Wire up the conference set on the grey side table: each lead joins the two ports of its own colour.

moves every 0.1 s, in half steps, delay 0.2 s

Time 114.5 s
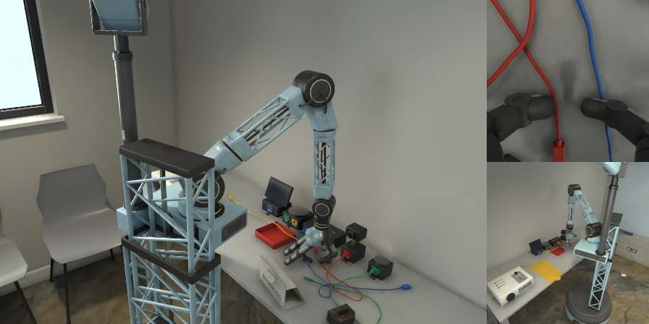C522 R585744584498600503400498505026t500474658i530624658m500524661r470625657e564561581

R504470526502500499500t500499500m500500499
R505468539t500500499
R509476550502498499500t500501498
R511484561503498498500
R509490558
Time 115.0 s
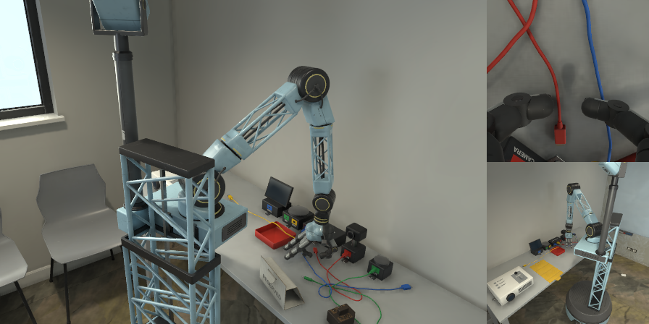C522 R585739588498600504400498505029t500473659i530624658m500525660r470625657e559557585

R508492544502498499500
R505496527
hold
hold
hold
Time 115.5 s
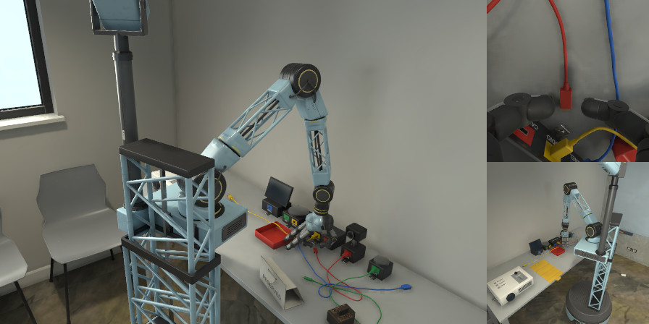C522 R588737600499600505400499503027t500474658i530624658m500525660r470625657e554556594

R500512500501498497500
R502524499501496497500
R501532497
R502532499
R500530500
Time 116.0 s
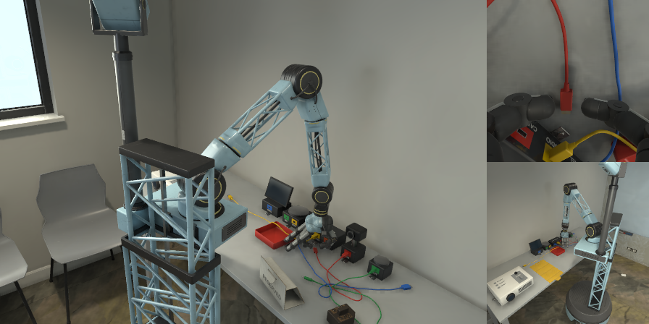C522 R588739600500600506400500502027t500474658i530624658m500525660r470625657e556558593

R500524500
R500514500
Ri500498501m500500501
Rt500501500i500500499m500498500r500499501
Rt500503499i500497502m500493498r500496504
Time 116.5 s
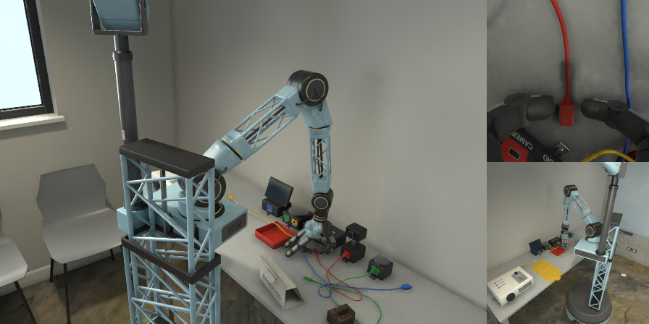C522 R588745600500600506400500501027t500474657i530624658m500524659r470625657e561563592

Rt500507497i500495504m500488495r500493506
R503506501t500514494i500493506m500479489r500492507
R503506501t500519491i500491507m500474484r500492506
Rt500517492i500489508m500478487r500492506
Rt500517492i500488509m500476486r500492506
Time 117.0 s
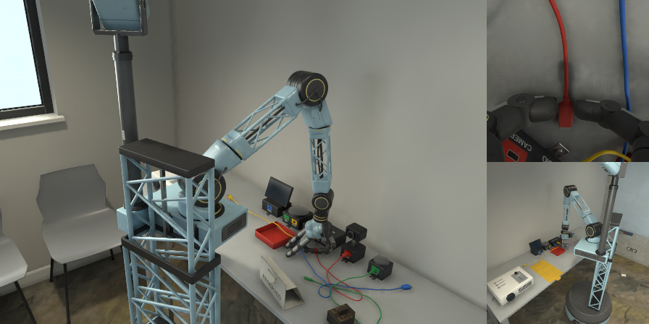C522 R588745600499600505400499501012t500479655i530622660m500514655r470620661e561563593

Rt500518491m500474485r500492506
Ri500490508m500473483r500492506
Rt500518490r500492505
hold
hold
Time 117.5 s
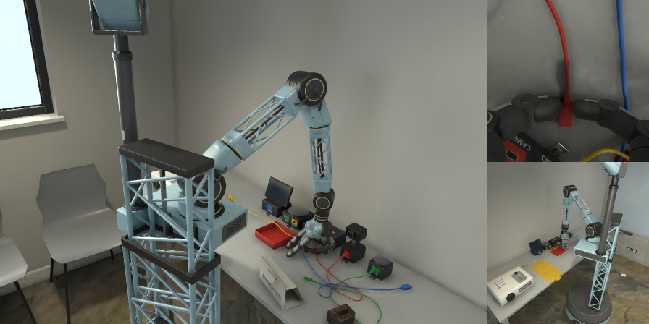C522 R587745600497600505400497501010t500482656i530617663m500515657r470614666e560563594

Ri500490507m500472482r500492505
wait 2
Ri500508493m500472481r500514489
Ri500512490r500517486
Rr500517486
Ri500512488r500509491
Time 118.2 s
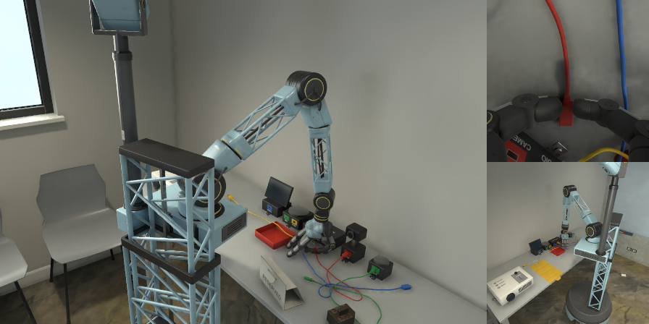C522 R587745600497600506400497501009t500482656i530617664m500515658r470613666e560563594

Ri500504496r500500499
Ri500499501r500497503
Ri500497503
hold
hold
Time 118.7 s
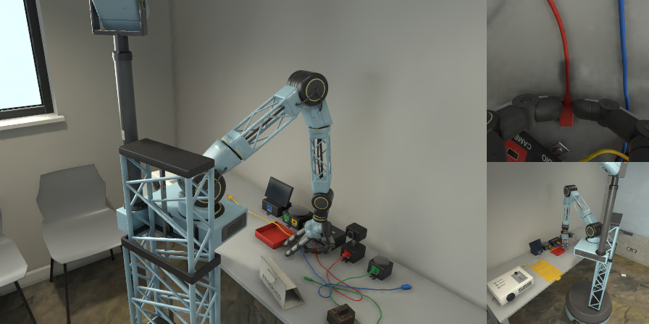C522 R587745600500600506400499501010t500482656i530625657m500515657r470628654e561563592

R504486500
R503462501499502498500
R501448502500514500500e458458511
R498450501501528502500e458462511
R501466497501544502500e465474516
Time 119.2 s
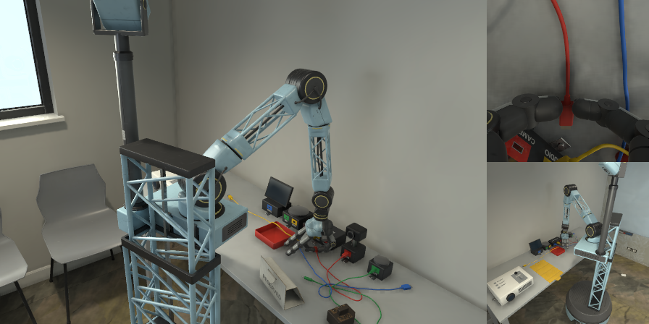C522 R588742600500600506400500502009t500482657i530623658m500515658r470626656e558560592

R500478500501552502500e474486523
R498486501500556504500e481492523
R499488498500556504500e483496522
R501488497502556503500e481496523
R501490497502552503500e483496522
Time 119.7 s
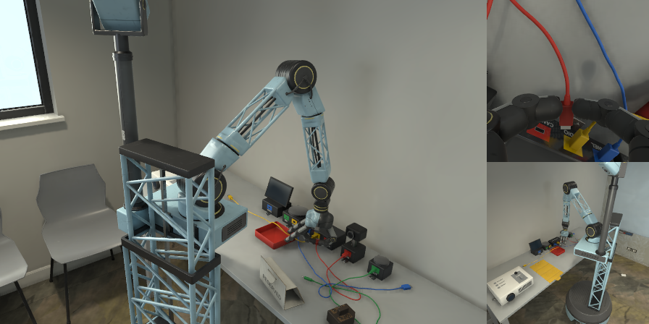C522 R588733600501600506408498538009t500482657i530623659m500515658r470626656e550554596

R501502497501540502500e497506514
R502518496499528503500
R510524506
R520522514500504500500
R516514511
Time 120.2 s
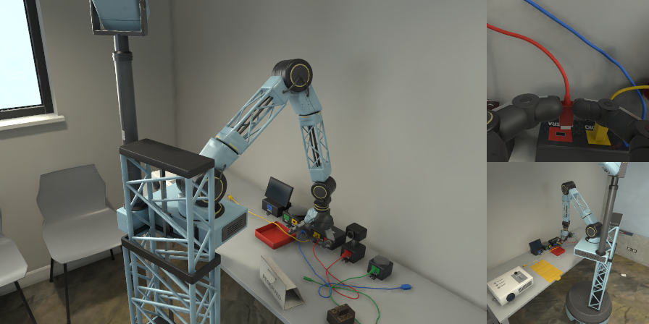C522 R588733599501600507430496571009t500482657i530623659m500515658r470626656e548554600

hold
R500500500
hold
R501500502
R505504504503502501500
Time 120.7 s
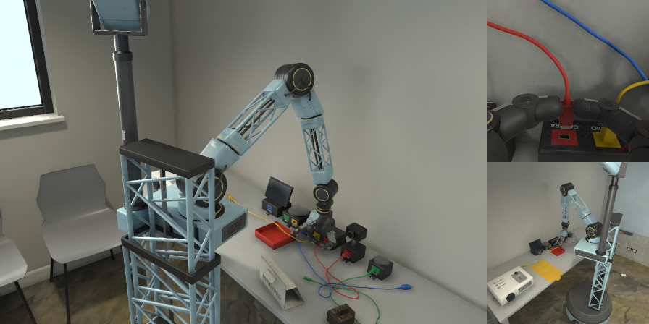C522 R591736601501600507432496573009t500482657i530623659m500515658r470626656e550558603

R511508510505502501500
R514508512
R515506514
R512502512
R512500509502502499500
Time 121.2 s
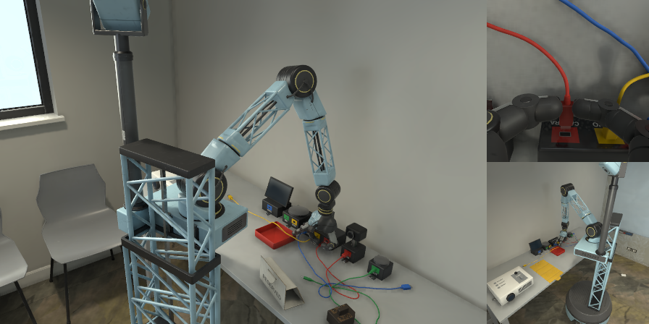C522 R593737603500600509432493573009t500482657i530623659m500515658r470626656e552559602

R510500506
R509500507
hold
hold
hold
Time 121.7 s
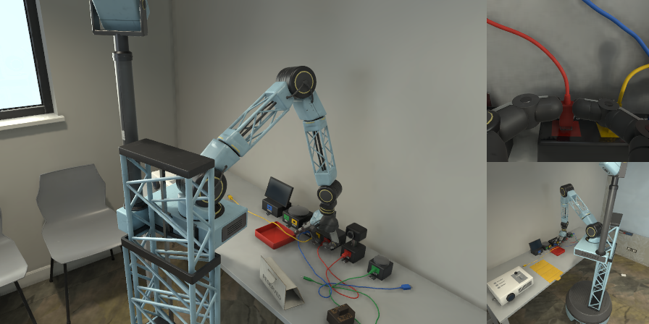C522 R595737605501600510433493574009t500482657i530623659m500515658r470626656e552560603

hold
R509500507
R512500509
R516500511
R518500515
R520500514
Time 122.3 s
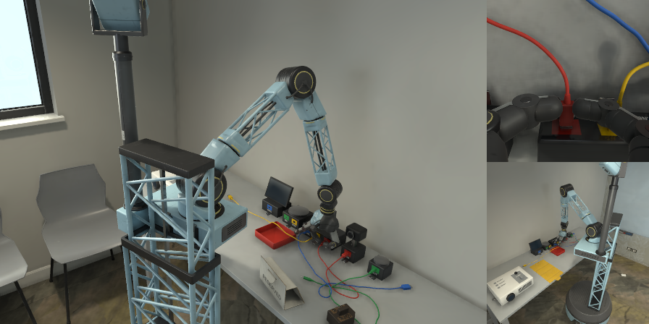C522 R595737605501600510433493574009t500482657i530623659m500515658r470626656e552561603

R521500515r500499501
R521502515
hold
R515502510r500501500
R509502507r500501499e499504505
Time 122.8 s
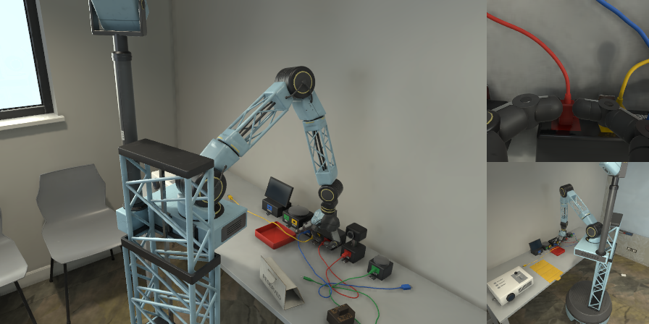C522 R596737606501599510431493572010t500482656i530623659m500515658r470625657e552561604

R508502505e500504507
Re498506513
hold
hold
R504502502
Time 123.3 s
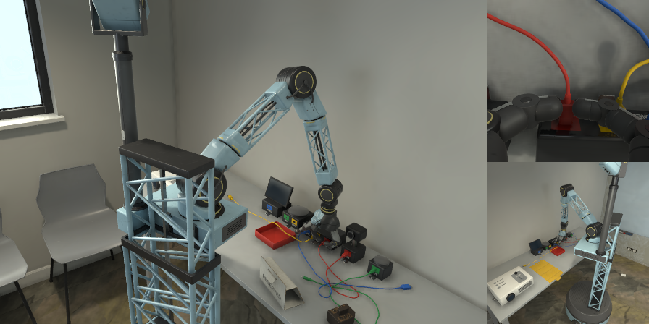C522 R596737606501599510431493572009t500482657i530623659m500515658r470625657e552560603

R500502500
hold
Rr500503497
Rr500506494
hold
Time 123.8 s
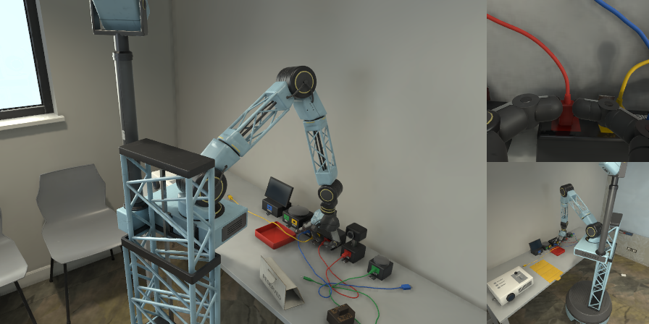C522 R596737606501599510431493572009t500482657i530623659m500515658r470625657e552560603

Rr500506494
hold
Rt500513492m500478486r500502498
Rt500505498m500492496r500500499
R501500502t500499500m500499500r500499501
Rm500501500r500499501
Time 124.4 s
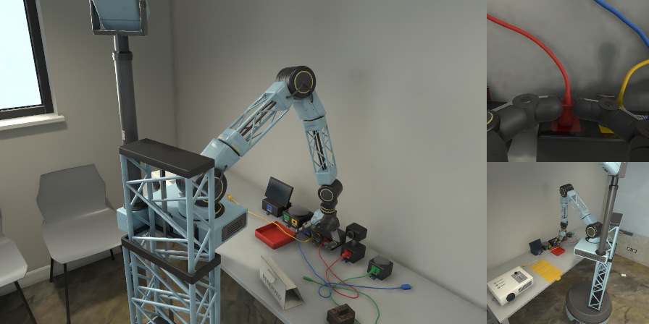C522 R596737606501600510432494573009t500482657i530623659m500515658r470627654e552560604

R500496500t500499500
R495480496498502501500t500499500m500501500r500499501
R489464490500496500500t500497500m500502500
R483452482500478496500t500493500i500501499m500507500e472456472
R480452475498458492500t500491501m500509501e477450453
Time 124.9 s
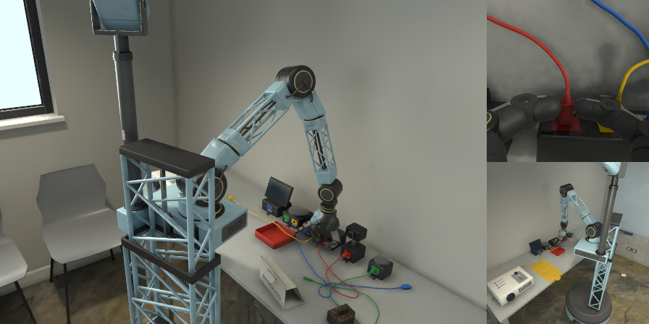C522 R596736606501600509432494573013t500480657i530623659m500516659r470626656e551559604

R482462466496444489500m500508501r500499501
R481476460497438488500i500502498
R480490454495436487500
R481494453494434485500
R480498458492432486500i500503497
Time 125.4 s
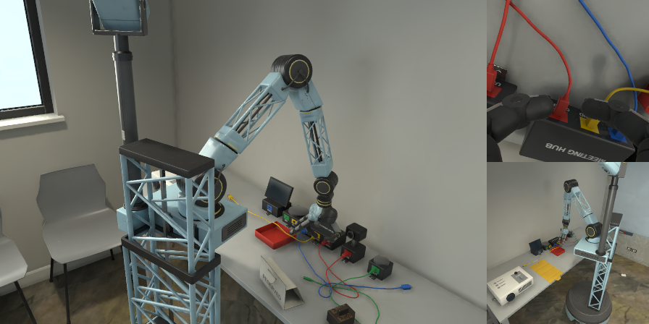C522 R591726599505599509410501543030t500472658i530622659m500525659r470625656e547548591

R483498459493432488500
R484498461491434489500
R484498461490434492500i500504496
R482500462490432494500
R484500461489432497500
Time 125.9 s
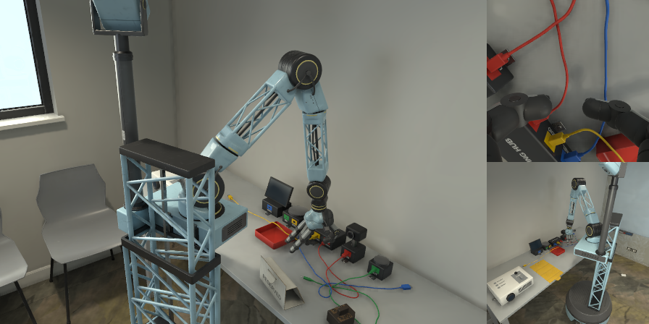C522 R587725588512599508402513484032t500471658i530622659m500526660r470625657e550544572

R485500460488434500500e496496500
R485500463489434504500
R483500459488426507500
R483500452487416510500e492500530
R484500454490424511500e494504534
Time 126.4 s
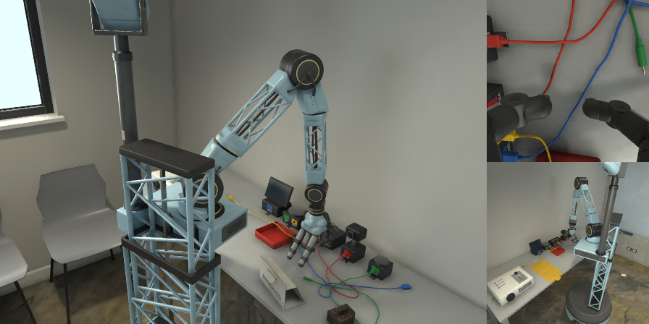C522 R583725579510599506425511435032t500471658i530622659m500526660r470625657e551543567

R484502458494432513500e498508536
R481504453495432515500e504510530
R480506447497434514500e507514524
R478512443497446511500e515514502
R477516442500460507500e520514483
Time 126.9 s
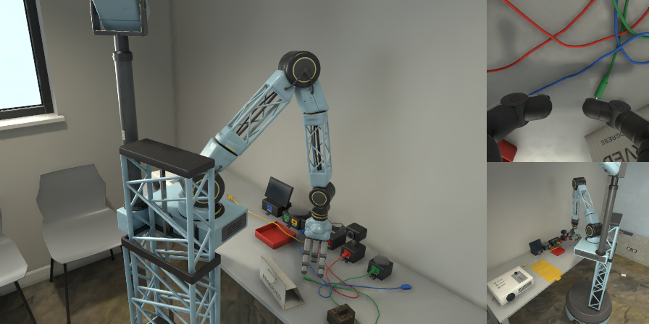C522 R579725567498600501482501402032t500471658i530622659m500526660r470625657e550544573

R481524453499478503500e527518479
R488530472498492501500e528522481
R492522491e521516488
R498508497e507506496
Re501500502
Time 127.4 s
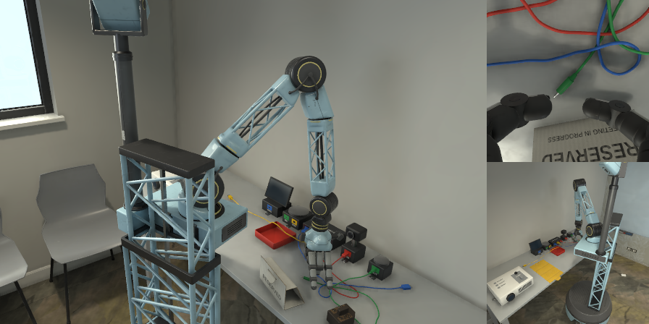C522 R574730555492600499513500401032t500471658i530622659m500526660r470625657e556548570

hold
R501502502
R500514500
R498526501501500497500
R496540500
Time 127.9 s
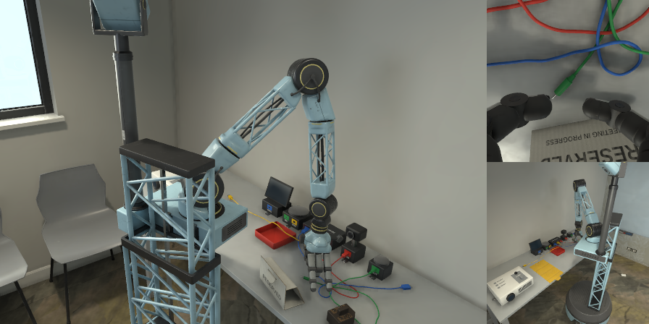C522 R574731554492600499512500401032t500471658i530622659m500526660r470625657e557549569

R496546500502502496500
R496544500
R498536501
R498528501
R498524501499500498500
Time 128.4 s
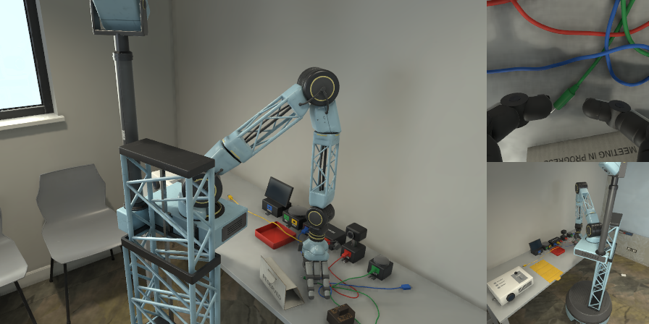C522 R573741554494600499512500401032t500471658i530622659m500526660r470625657e565556561

R500514500
Ri500502498m500501501
Ri500503497
Rm500501502
Rt500501502m500500502
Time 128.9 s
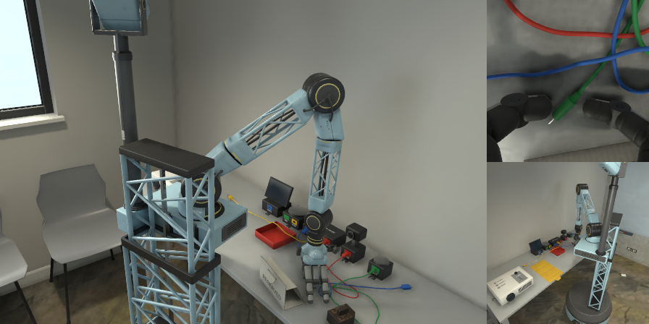C522 R573745555495600499512500401032t500471657i530623659m500526659r470625657e568560558

Rt500504501i500502498m500497501
Rm500496501
Rt500504501
Rm500496501
Rt500502501m500496501
Rt500502501
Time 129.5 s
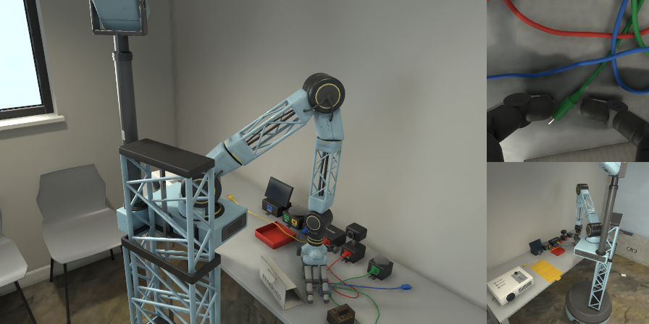C522 R573745555495600499512500401025t500474657i530623659m500523659r470625657e568560558

Rt500503501m500496501
Rt500503501m500496501
Rt500503501
Rt500503501m500496501
Rt500503501m500496501
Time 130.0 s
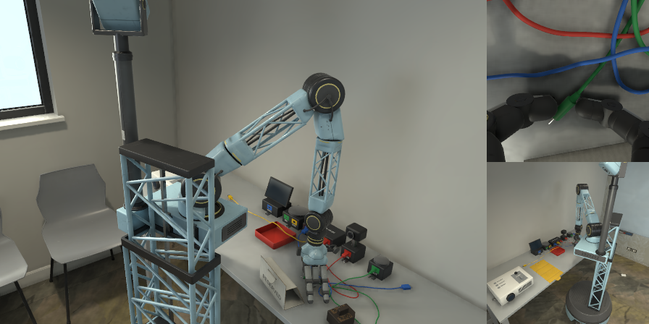C522 R573745555495600499512500401017t500477657i530623659m500517659r470625657e568560558

Rt500499501m500501501
Rt500505497i500500499m500491495r500498502
R500506500t500513493i500497503m500480487r500495505
R500504500t500518490i500493506m500472481r500491507
R500496500i500490508m500477484r500491507
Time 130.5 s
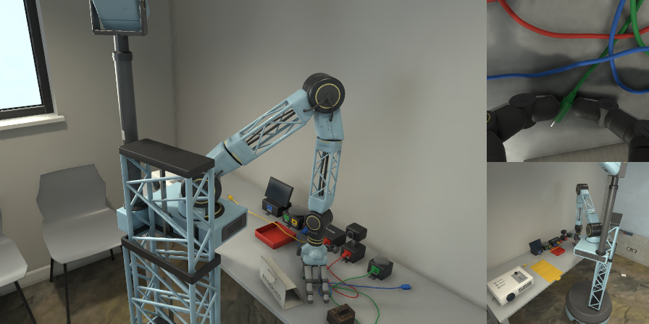C522 R573745555495600499512500401011t500479656i530622659m500514659r470625657e568560558

R500486500t500518491m500475484r500492506
R498470501i500490508m500474483r500492506
R500458500i500492506r500492505
R500468500i500493505m500473481r500492505
Ri500496503r500492505
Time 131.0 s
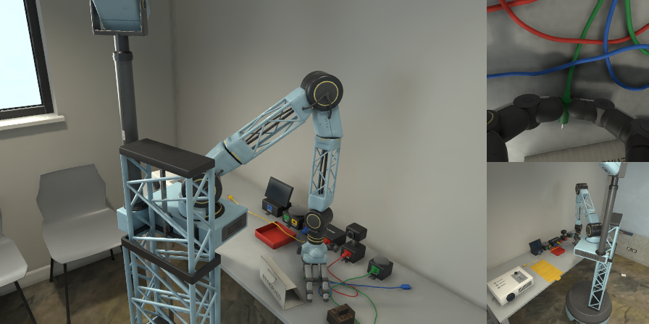C522 R573742555495600499512499401003t500484656i530614666m500510658r470613666e566557560

Rr500492505
R500500500r500492505
Ri500504497r500499500
Ri500507495r500517489
hold
